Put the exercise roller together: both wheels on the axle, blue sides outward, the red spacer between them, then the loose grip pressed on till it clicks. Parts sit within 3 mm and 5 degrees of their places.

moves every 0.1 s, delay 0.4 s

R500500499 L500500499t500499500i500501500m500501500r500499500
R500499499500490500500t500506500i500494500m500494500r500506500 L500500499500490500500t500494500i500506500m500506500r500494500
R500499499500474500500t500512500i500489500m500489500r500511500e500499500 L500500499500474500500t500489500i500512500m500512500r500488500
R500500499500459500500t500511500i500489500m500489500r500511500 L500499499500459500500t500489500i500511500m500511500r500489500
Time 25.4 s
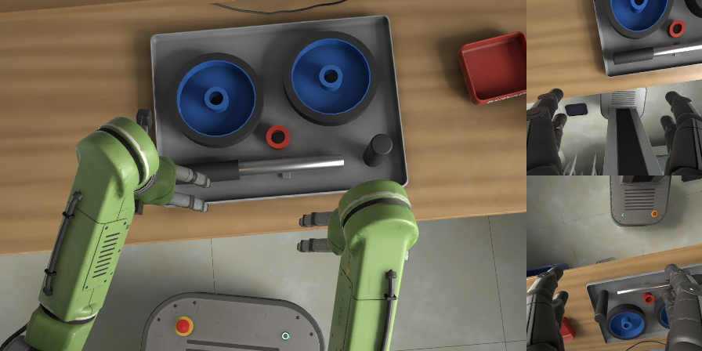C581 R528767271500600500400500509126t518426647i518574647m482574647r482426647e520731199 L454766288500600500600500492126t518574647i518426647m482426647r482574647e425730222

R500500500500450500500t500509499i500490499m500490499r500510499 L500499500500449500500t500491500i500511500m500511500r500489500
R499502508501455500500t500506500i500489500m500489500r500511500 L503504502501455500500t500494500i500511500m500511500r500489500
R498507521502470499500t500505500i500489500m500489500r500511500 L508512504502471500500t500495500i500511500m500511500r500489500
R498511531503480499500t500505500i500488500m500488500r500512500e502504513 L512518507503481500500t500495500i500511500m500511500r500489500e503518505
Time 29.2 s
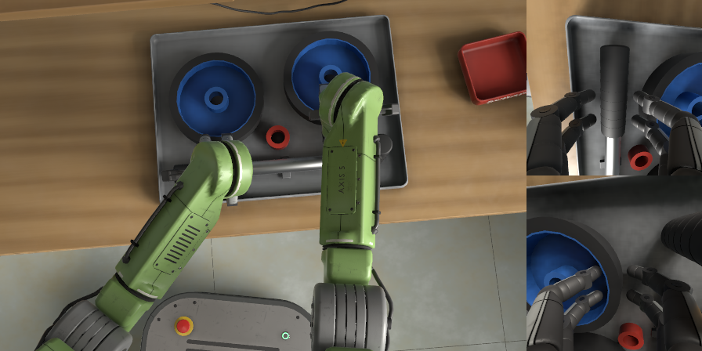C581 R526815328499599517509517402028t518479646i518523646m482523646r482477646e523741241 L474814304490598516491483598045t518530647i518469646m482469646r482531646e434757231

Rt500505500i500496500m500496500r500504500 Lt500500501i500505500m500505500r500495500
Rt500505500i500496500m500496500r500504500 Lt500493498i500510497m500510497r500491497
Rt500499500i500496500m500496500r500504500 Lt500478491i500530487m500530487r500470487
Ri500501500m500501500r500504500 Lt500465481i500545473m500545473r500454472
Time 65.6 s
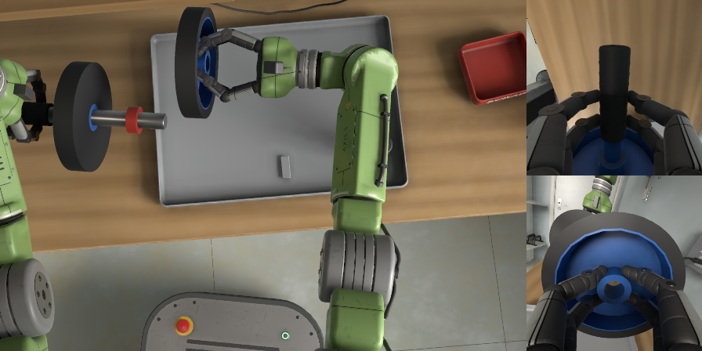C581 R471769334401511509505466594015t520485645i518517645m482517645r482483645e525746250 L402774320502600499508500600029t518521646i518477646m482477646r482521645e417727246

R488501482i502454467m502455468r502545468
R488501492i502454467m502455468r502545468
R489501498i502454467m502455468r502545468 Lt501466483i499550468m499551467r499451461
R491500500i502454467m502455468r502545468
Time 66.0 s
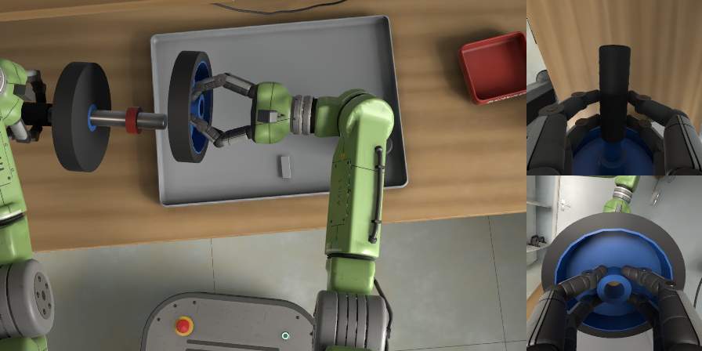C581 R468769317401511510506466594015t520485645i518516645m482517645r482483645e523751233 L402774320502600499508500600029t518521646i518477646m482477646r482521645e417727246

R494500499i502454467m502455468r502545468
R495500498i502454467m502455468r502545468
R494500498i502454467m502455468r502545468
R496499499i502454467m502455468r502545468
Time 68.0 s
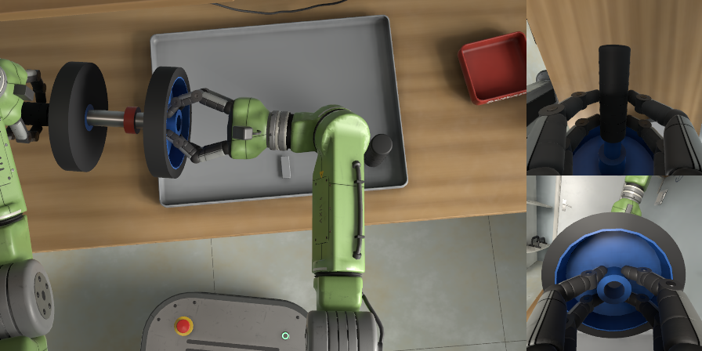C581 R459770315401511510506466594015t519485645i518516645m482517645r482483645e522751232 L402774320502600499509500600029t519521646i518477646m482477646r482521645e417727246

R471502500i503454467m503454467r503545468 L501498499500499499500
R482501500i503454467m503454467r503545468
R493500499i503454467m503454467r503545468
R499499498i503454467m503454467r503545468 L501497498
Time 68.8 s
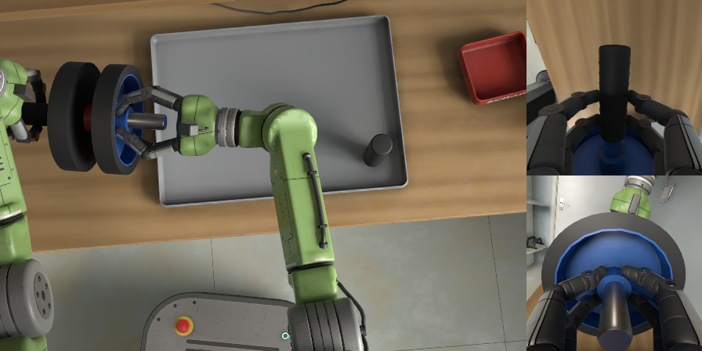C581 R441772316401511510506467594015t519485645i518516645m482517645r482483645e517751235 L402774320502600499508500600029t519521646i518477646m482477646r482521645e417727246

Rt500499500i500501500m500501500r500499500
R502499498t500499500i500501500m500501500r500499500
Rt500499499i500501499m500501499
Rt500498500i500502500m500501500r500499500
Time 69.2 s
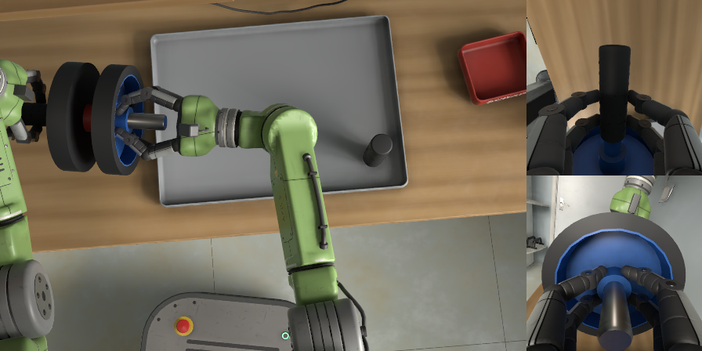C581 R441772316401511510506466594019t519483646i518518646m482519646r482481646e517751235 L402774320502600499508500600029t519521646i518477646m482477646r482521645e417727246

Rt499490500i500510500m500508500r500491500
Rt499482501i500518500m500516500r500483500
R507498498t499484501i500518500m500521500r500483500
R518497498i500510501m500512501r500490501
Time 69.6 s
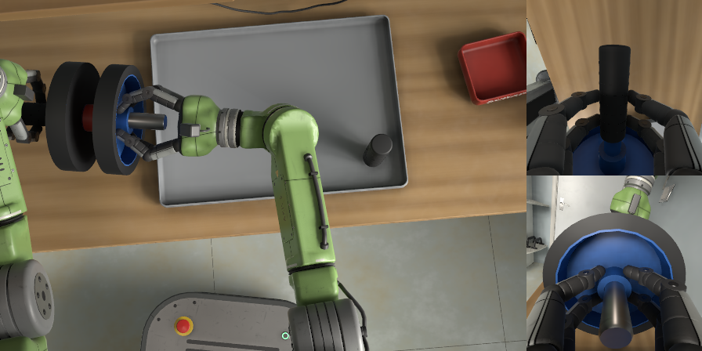C581 R442772316401511510506466594022t519481645i518520645m482521646r482480646e517751235 L402774320502600499508500600029t519521646i518477646m482477646r482521645e417727246

R533496497m500503501
R547495496500500499500r500499500
R554496495499501495500m500498500
R554497495498501489500
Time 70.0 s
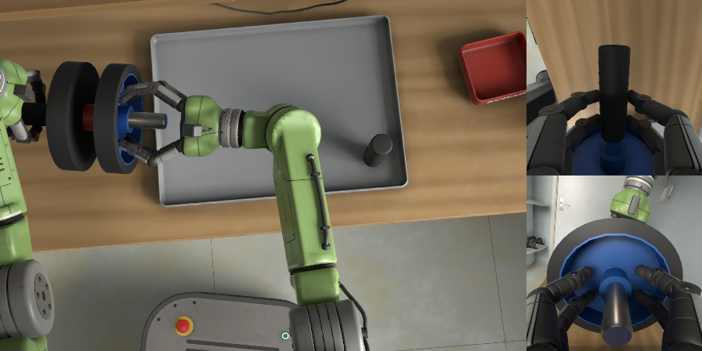C581 R445771316401511510506467594058t518463646i518538646m482540646r482463646e518752234 L402774320502600499508500600029t519521646i518477646m482477646r482521645e417727246

R549499496497501485500
R542500497497501482500
R537501497497501481500
R536502497497501480500
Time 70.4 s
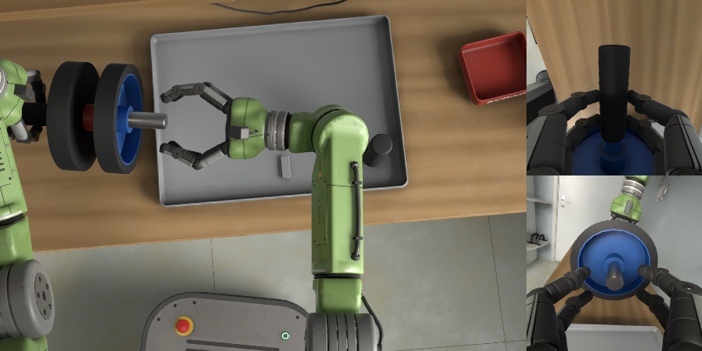C581 R466770314402519511504468594060t518462646i518538647m482538647r482462646e523751231 L402774320502600499508500600029t519521646i518477646m482477646r482521645e417727246

R537502497496501480500
R537502498496501480500
R536502498497501480500
R536502498497502480500
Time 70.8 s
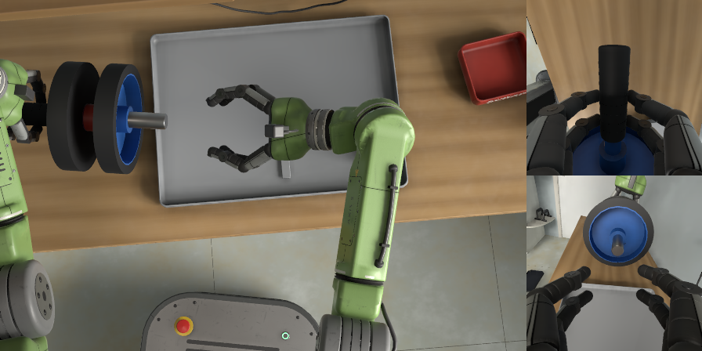C581 R482772313411544511498472596060t518462646i518538647m482538647r482462646e525748230 L402774320502600499508500600029t519521646i518477646m482477646r482521645e417727246

R536502497497502480500
R536502497496502480500
R535503498496501480500
R535504498497501480500
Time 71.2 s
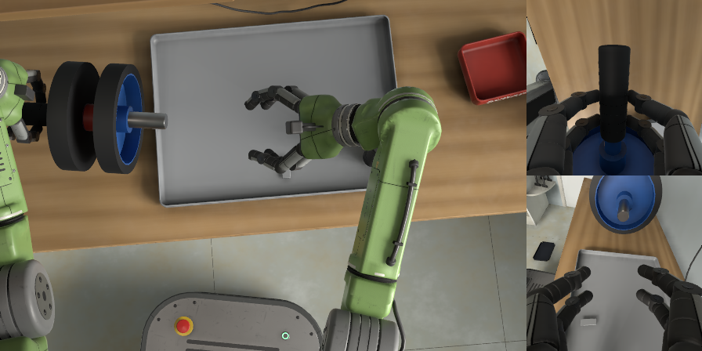C581 R498774313427567511494478597060t518462646i518538647m482538647r482462646e527743232 L402774320502600499508500600029t519521646i518477646m482477646r482521645e417727246

R535505498497502480500
R535507497497502480500
R535508498497501480500
R534510498497501480500
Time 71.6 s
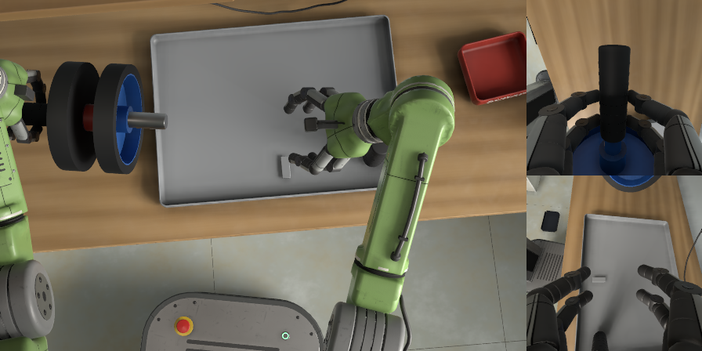C581 R514776312449586508490485598060t518462646i518538647m482538647r482462646e528740234 L402774320502600499508500600029t519521646i518477646m482477646r482521645e417727246

R533512498497502481500
R531513498497502482500
R526511498497501485500
R520508498498501489500
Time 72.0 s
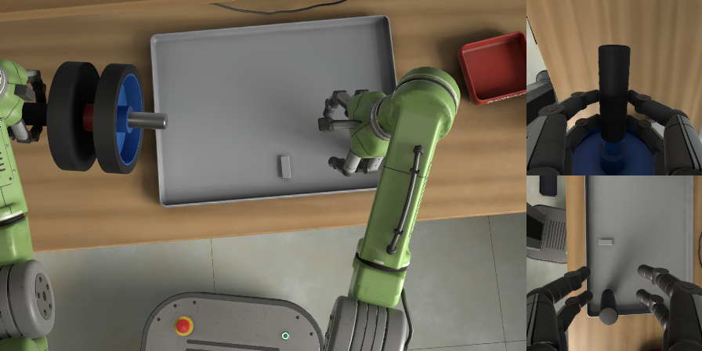C581 R531781311479598504490494599060t518462646i518538647m482538647r482462646e528739236 L402774320502600499508500600029t519521646i518477646m482477646r482521645e417727246

R512505498499501493500
R505502498500500496500
hold
hold
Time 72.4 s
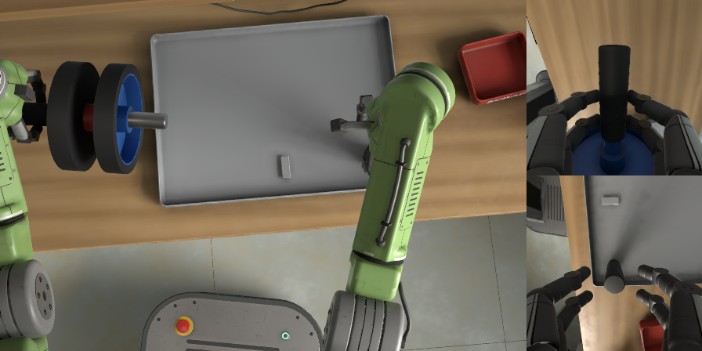C581 R542785311498600500491500600060t518462646i518538647m482538647r482462646e528742237 L402774320502600499508500600029t519521646i518477646m482477646r482521645e417727246

hold
hold
hold
R500500499
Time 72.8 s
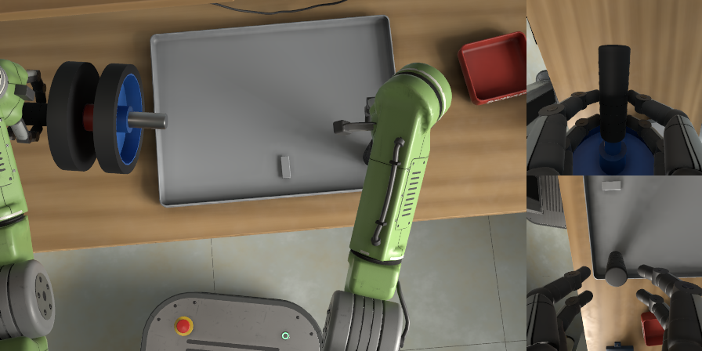C581 R543786311500600500491500600060t518462646i518538647m482538647r482462646e528742237 L402774320502600499508500600029t519521646i518477646m482477646r482521645e417727246

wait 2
R500499499
hold
R500501499t500503500i500497500m500497500r500503500
R500513500t500505500i500495500m500495500r500505500
R500527501i500495500m500495500
R500538501501500500500t500505500i500495500m500495500r500505500
R501542500t500505500i500495500m500495500r500505500
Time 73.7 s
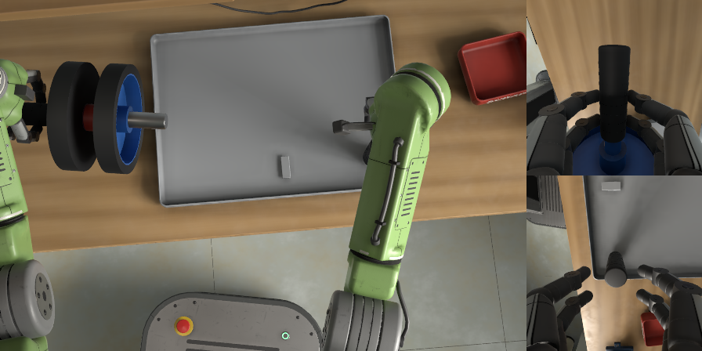C581 R543786311500600500491500600059t518463646i518538647m482538647r482462646e528742237 L402774320502600499508500600029t519521646i518477646m482477646r482521645e417727246

R501539498t500505500i500495500m500495500r500505500
R500532498t500505500i500495500m500495500r500505500
R500523498t500505500i500494500m500495500r500505500
R500515498t500504500i500494500m500495500r500505500
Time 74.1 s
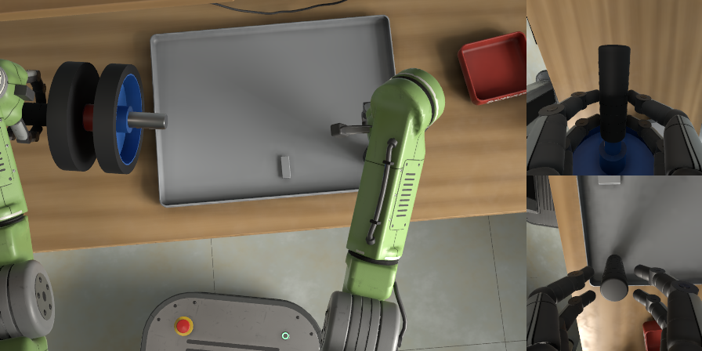C581 R543798312500600500491500600047t518469646i518533647m482532647r482467646e527748237 L402774320502600499508500600029t519521646i518477646m482477646r482521645e417727246

R500507499t500504500i500494500m500495500r500505500
Rt500504500i500494500m500495500r500505500
Rt500504500i500494500m500495500r500505500
Rt500504500i500494500m500495500r500505500
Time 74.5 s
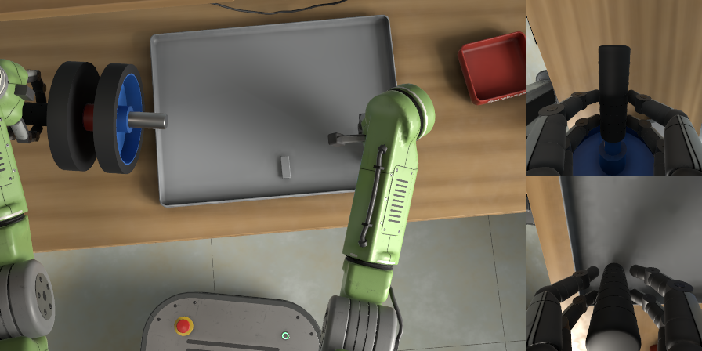C581 R543811311500600500491500600034t518475646i518526647m482526647r482473646e527752235 L402774320502600499508500600029t519521646i518477646m482477646r482521645e417727246

Rt500504500i500494500m500495500r500505500
Rt500504500i500494500m500495500r500505500
Rt500504500i500494500m500494500r500505500
Rt500504500i500499499m500499499r500499500
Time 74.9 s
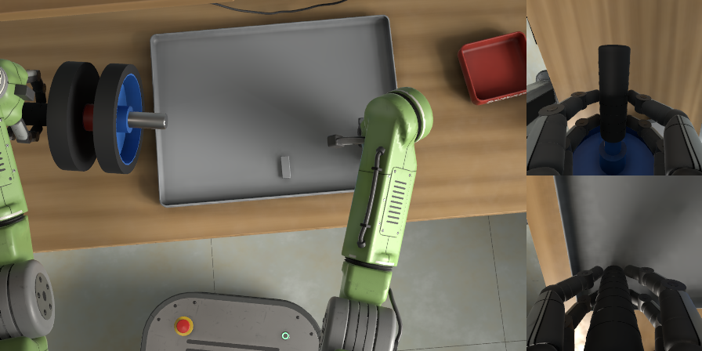C581 R543812311500600500491500600021t518481646i518518647m482520647r482480646e527752235 L402774320502600499508500600029t519521646i518477646m482477646r482521645e417727246

Rt500502499i500494498m500494498r500505498
Rt500508496i500485493m500485494r500515494
Rt500511495i500480491m500481492r500519492
Ri500483493
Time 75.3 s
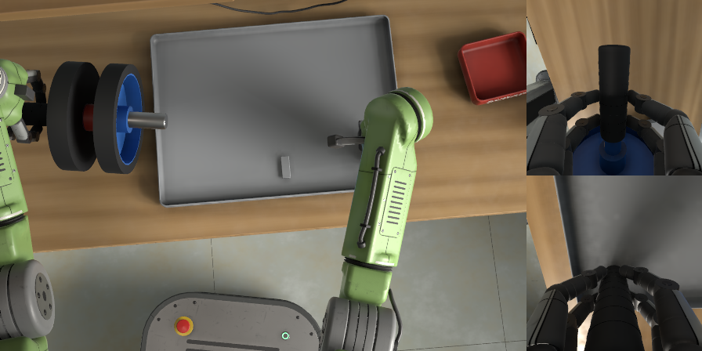C581 R543812312500600501491499600013t518484647i518514648m482516647r482483647e527752235 L402774320502600499508500600029t519521646i518477646m482477646r482521645e417727246

R500497499i500484493m500484493
R499487499500500503500
R495476499500500505500
R481469500501500509500t500511495i500483492m500483493r500519492
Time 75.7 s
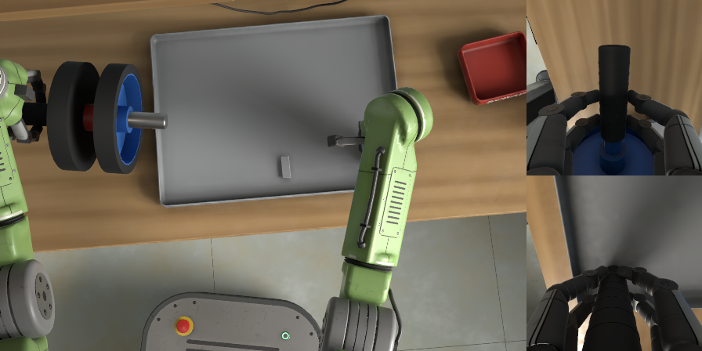C581 R543812311500600500491500600009t518486646i518511646m482514646r482484646e527752235 L402774320502600499508500600029t519521646i518477646m482477646r482521645e417727246

R466469500501500514500t500513494i500481491m500481491r500521491
R457472501501500517500t500514494i500479490m500479490r500523490
R453476501500500518500t499515494i500477489m500477490r500524489
R454479501500500518500
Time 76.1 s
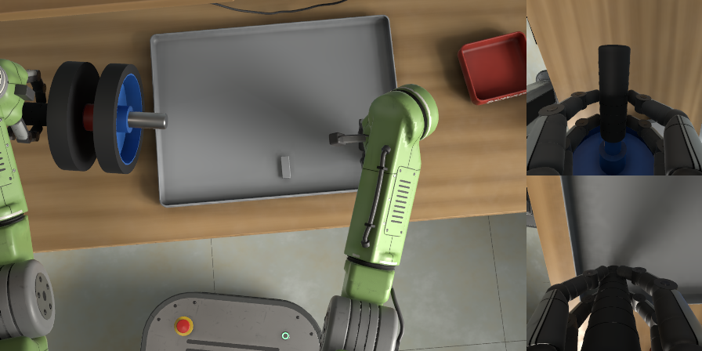C581 R541806312495600501491499600009t519486646i518511646m482514646r482484646e527749235 L402774320502600499508500600029t519521646i518477646m482477646r482521645e417727246

R456481502501500519500
R461484501501500520500i500477488m500477488
R466485500501500521500
R471487500501500520500
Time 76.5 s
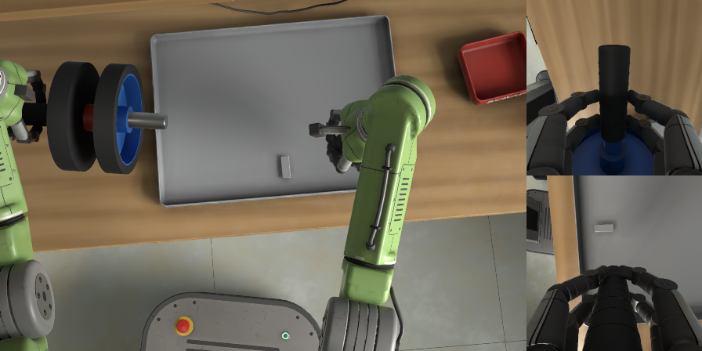C581 R519793313469595503492495600007t519487645i518511646m482513646r482485646e526745236 L402774320502600499508500600029t519521646i518477646m482477646r482521645e417727246

R474489500502500520500
R477491500501500520500
R480492500501500520500
R481492500502500520500
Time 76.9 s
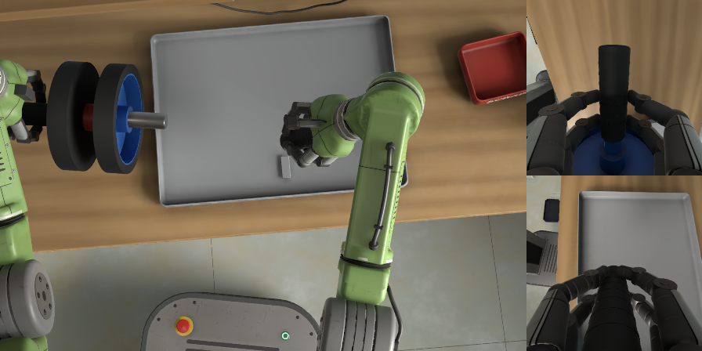C581 R505788314447585504494492599007t519487646i518511646m482513646r482484646e526743235 L402774320502600499508500600029t519521646i518477646m482477646r482521645e417727246

R481492499502500520500
R481492499501500519500
R481492500501500519500
R481492500501500519500 Lt499466483i501550469m501551467r501451461
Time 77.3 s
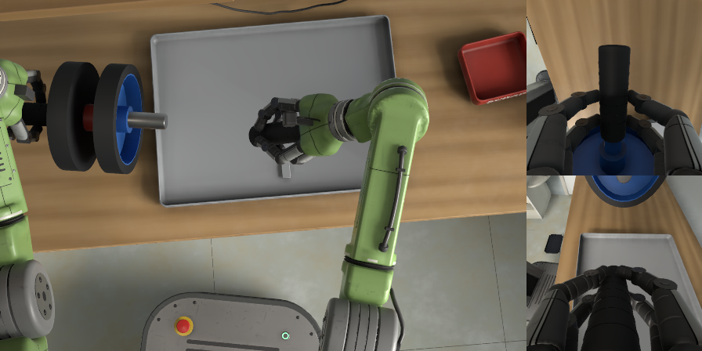C581 R495784314425566505497488599007t519487646i518511646m482513646r482484646e527745235 L402774320502600499508500600029t519521646i518477646m482477646r482521645e417727246

R481493500501500519500
R480493499501500519500
R481493499502500519500
R484493499501501516500
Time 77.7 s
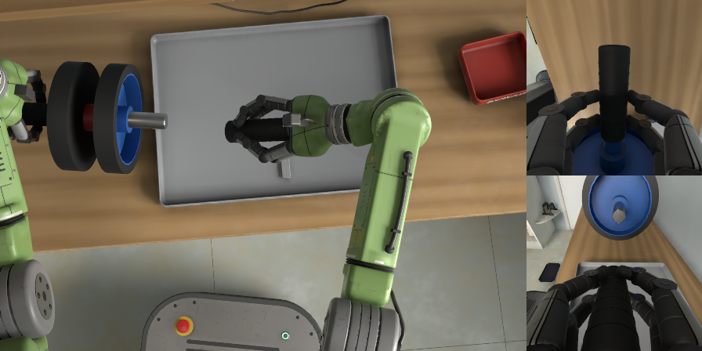C581 R486780315410543506500486599007t519487646i518511646m482513646r482484646e527747235 L402774320502600499508500600029t519521646i518477646m482477646r482521645e417727246

R488495499501501512500
R493497499501500507500
R497498499500500504500
hold
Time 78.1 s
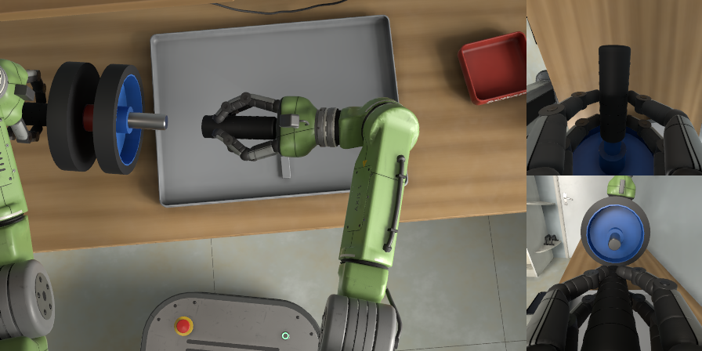C581 R478776315402517507504485599007t519487646i518511646m482513646r482484646e526749236 L402774320502600499508500600029t518521646i518477646m482477646r482521645e417727246

hold
hold
R494494497
R487489497
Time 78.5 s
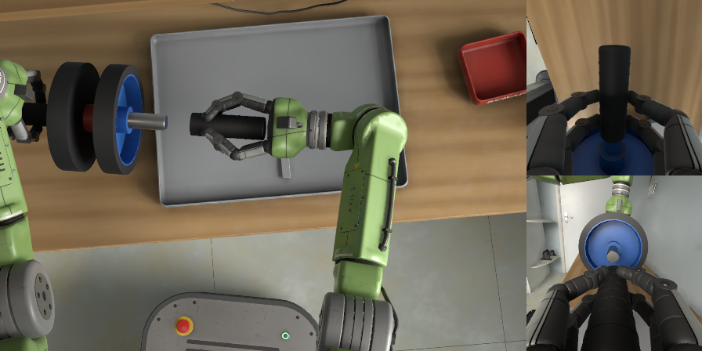C581 R475775316401507507506485599007t519487646i518511646m482513646r482484646e526749237 L402774320502600499508500600029t518521646i518477646m482477646r482521645e417727246

R484488497501499500500
R485491498
R487495498
R490499499
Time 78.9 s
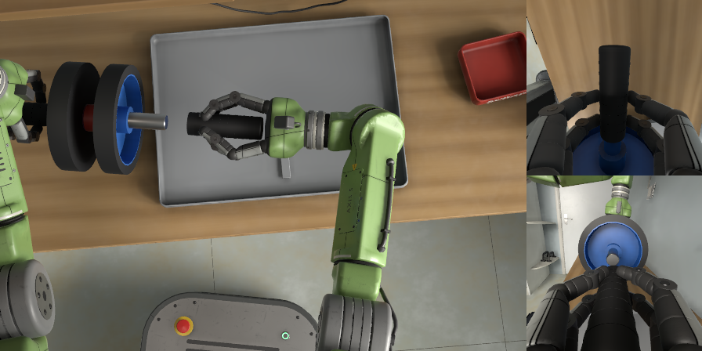C581 R471772315401508507506485599007t519487646i518511646m482513646r482484646e525749236 L402774320502600499508500600029t518521646i518477646m482477646r482521645e417727246

R492500499
R494500499
R494499499
R495499499
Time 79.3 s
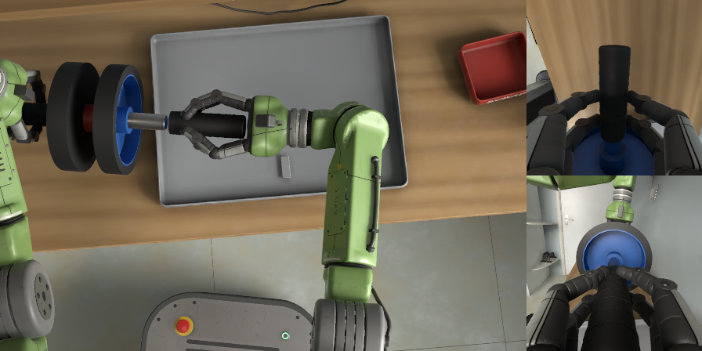C581 R466771315401508506505484599007t519487646i518511646m482513646r482484646e523749236 L402774320502600499508500600029t518521646i518477646m482477646r482521645e417727246

R497499499
hold
hold
hold
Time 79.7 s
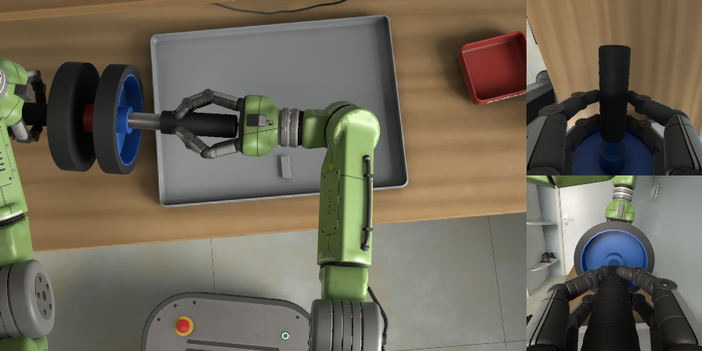C581 R463771315400507507505484599007t519487646i518511646m482513646r482484646e523749236 L402774320502600499508500600029t518521646i518477646m482477646r482521645e417727246

hold
R487500499
R473501500
R463502501
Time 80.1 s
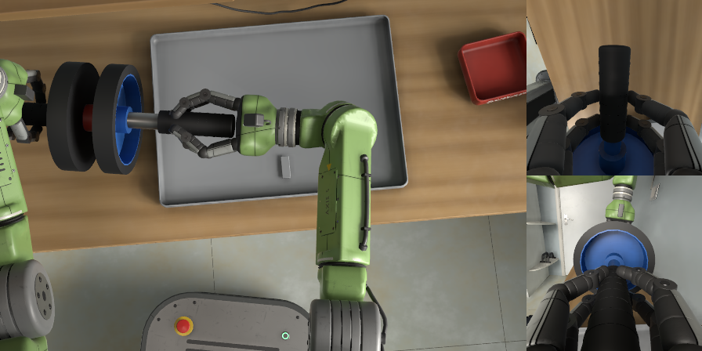C581 R463771315400507507505484599007t519487646i518511646m482513646r482484646e523749236 L402774320502600499508500600029t518521646i518477646m482477646r482521645e417727246

R460502502
R462502502
R469501501
R477500500
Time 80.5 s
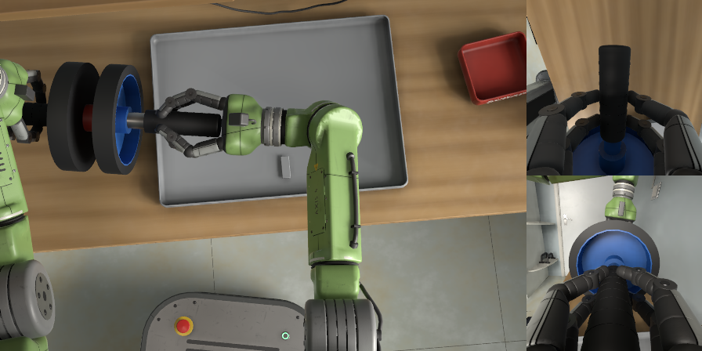C581 R454772316400507506505484599007t519487646i518511646m482513646r482484646e520750237 L402774320502600499508500600029t518521646i518477646m482477646r482521645e417727246

R483500499
R488501499
R488500499
R486499499
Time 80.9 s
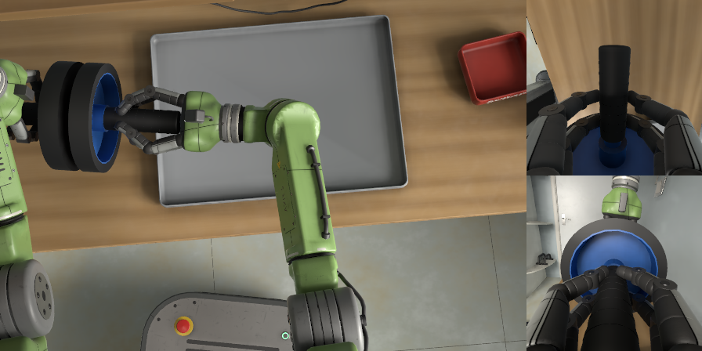C581 R440773317400507506505484599007t519487646i518511646m482513646r482484646e516749239 L402774320502600499508500600029t518521646i518477646m482477646r482521645e417727246

R485499499 Lt500463478i500550468m500551466r500453469
R483500499
R482500499
R481499498
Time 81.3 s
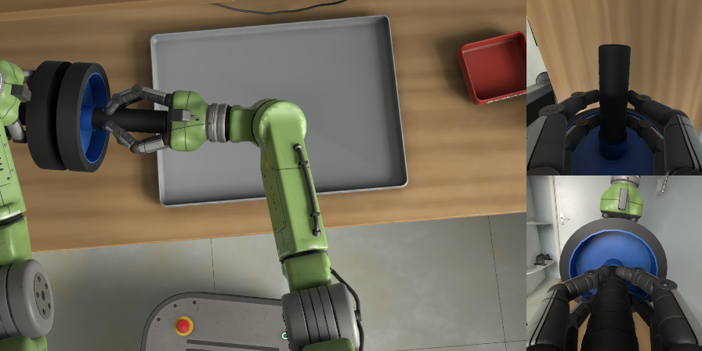C581 R436773318401507507506484599005t519488645i518510645m482512645r482484646e515749240 L400774320500600500508500600029t519521646i518477646m482477646r482521645e416727246

R480499498
hold
R484498497i500480491m500480491
hold
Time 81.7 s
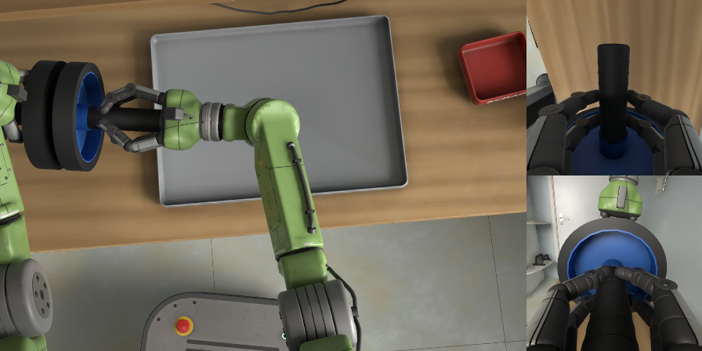C581 R434774318401507507506485599004t519489645i518509644m482511644r482483645e514749241 L398774320499600500508500600028t519520646i518476646m482477646r482521646e416727246

hold
R494497496
R503497496
R507497496
R508497496
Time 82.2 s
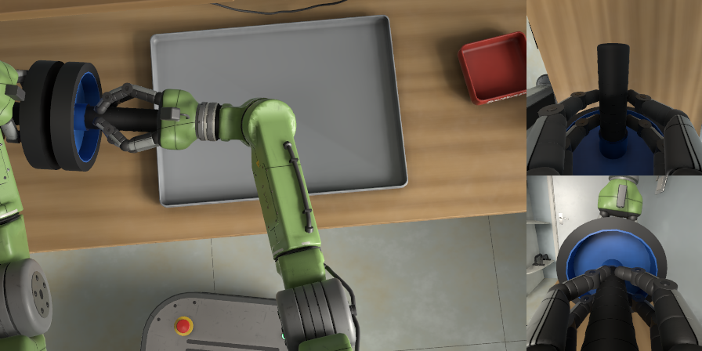C581 R433774318401508507506484599003t520489644i518509643m482511644r482483645e513749241 L398774320499600500508500600028t519520646i518476646m482477646r482521646e416727246

R507497497
R506498498
R504498498
hold
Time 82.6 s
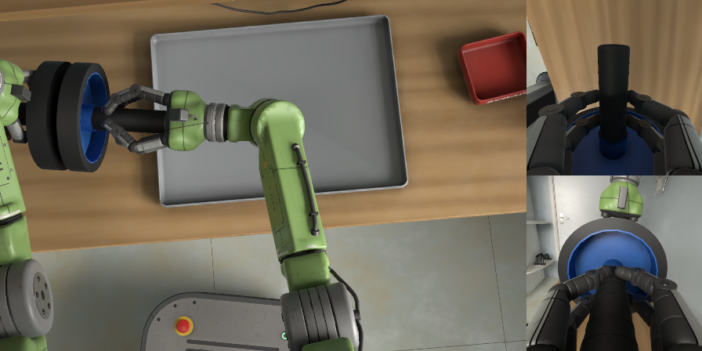C581 R437773318401508507506484599003t520490645i518509645m482512644r482483645e515750240 L401774320501600499508501600028t519520646i518476646m482477646r482521646e417727246

hold
R502499498
Rt499511494r500525490
R503499498t499503497i500490495m500489495r500516494
Rt499489500i500509500m500507500r500498499
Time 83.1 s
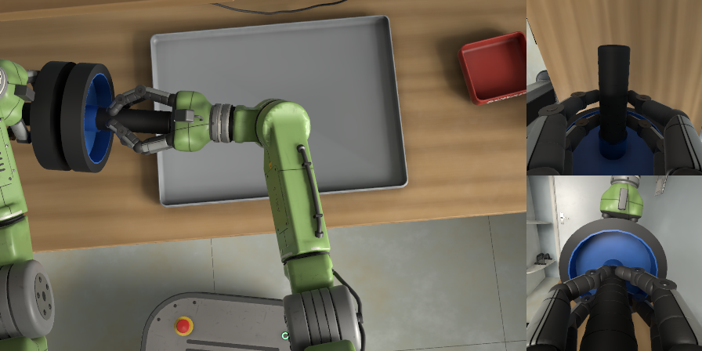C581 R438773317401508507506484599003t520490645i518509645m482512645r482483646e515750239 L402774320502600499508500600028t519521646i518476646m482477646r482521646e417727246

R503499498t499479502i500522502m500519502r500486501
Rt499479502i500524502m500521502r500484501
Ri500518501m500516502r500486501
Rt500496500i500507500m500507500r500494500
Rm500501500
R503499498
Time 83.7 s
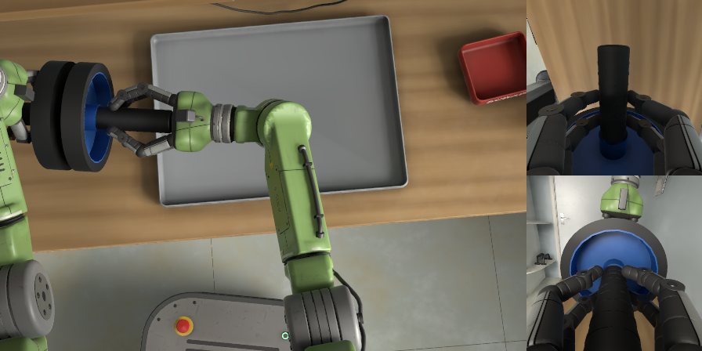C581 R439773317401508507505484599040t519471647i518526647m482527646r482473647e516750239 L402774320502600499508500600028t519520646i518476646m482477646r482521646e417727246

R512498498
R523497497
R537496497
R548495496 L503497499
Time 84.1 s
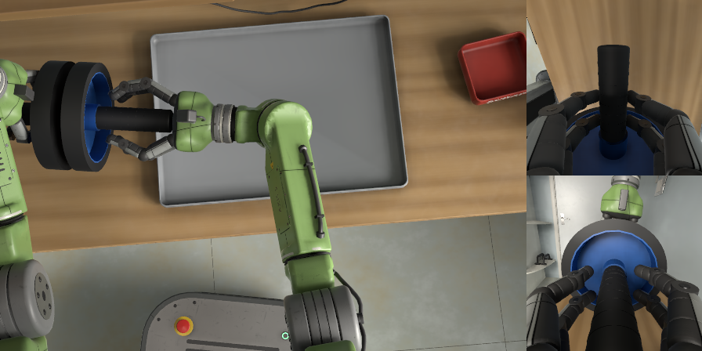C581 R440773317401508507505484599051t519466647i518534647m482533647r482467647e516750239 L402774320502600499508500600028t519520646i518476646m482477646r482521646e417727246

R552495495 L509499501
R552495496500499498500 L517502503500500500500
R551495496499499493500 L527505505
R550494496499500489500 L535506508501500500500
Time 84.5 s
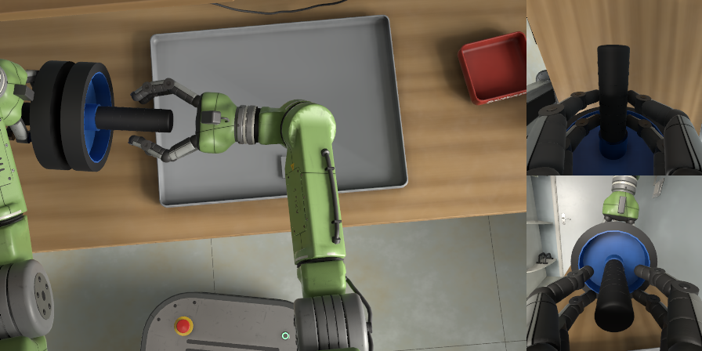C581 R453772316401508507506484599051t519466647i518534647m482533647r482467647e520750236 L402774320502600499508500600028t519520646i518476646m482477646r482521646e417727246

R546495496499500485500 L544508510501500501500
R541495496499499483500 L550510511
R537496497499499483500 L553512512500500501500
R534496497499500484500 L553513513500500501500
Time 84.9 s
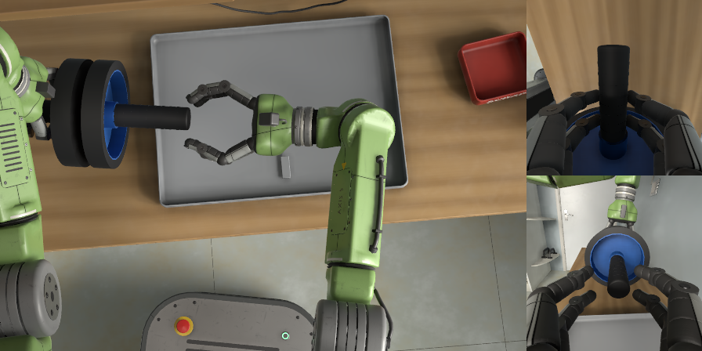C581 R475770315402516507504485599051t519466647i518534647m482533647r482467647e525749234 L412777323500600500508500600028t519520646i518476646m482477646r482521646e420729247

R527497498499500487500 L549517512
R518497498500499491500 L541521509501500500500
R509498498500499495500e502495504 L527524506e511515508
Re501494502 L514524503
